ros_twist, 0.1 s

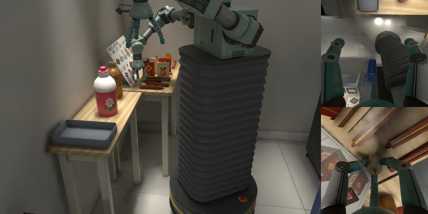R 284 -571 782, 0 0 -100, 14 99 0, 30, tips 0 -23 145, 20 12 146, -20 11 146. L 448 68 1203, 0 0 -100, 0 -100 0, 142, tips 0 82 147, 71 -41 147, -71 -41 147. Base. Camera 789 1143 1465, -32 -83 -45, -93 37 -2

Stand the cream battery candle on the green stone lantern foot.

right_twist: {linear: {x: 0.000, y: -0.003, z: 0.048}, angular: {x: 0.00, y: 0.00, z: 0.00}}
right_gripper: {position: 0.015}
right_thumb: {thumb_x: 0.000, thumb_y: 0.000, thumb_z: 0.000}
right_index: {index_x: 0.000, index_y: 0.000, index_z: 0.000}
right_middle: {middle_x: 0.000, middle_y: 0.000, middle_z: 0.000}
left_twist: {linear: {x: 0.000, y: 0.000, z: 0.000}, angular: {x: 0.00, y: 0.00, z: 0.00}}
left_gripper: {position: 0.142}
left_thumb: {thumb_x: 0.000, thumb_y: 0.000, thumb_z: 0.000}
left_index: {index_x: 0.000, index_y: 0.000, index_z: 0.000}
left_middle: {middle_x: 0.000, middle_y: 0.000, middle_z: 0.000}
cmd_vel: {linear: {x: 0.000, y: 0.000}, angular: {z: 0.00}}
